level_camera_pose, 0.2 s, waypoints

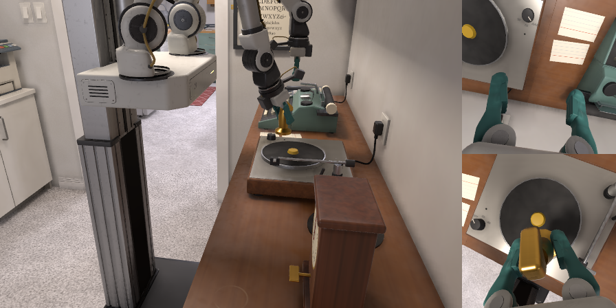R 154 309 980, 44 87 23, 47 0 -88, 28. L 215 231 1193, 0 100 0, 17 0 99, 72. Camera 502, 0 40 92, 100 0 0
R538577495544587523547500412028 L554558548500600500517500599072

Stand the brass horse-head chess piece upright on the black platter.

R541578508544587524547500412000
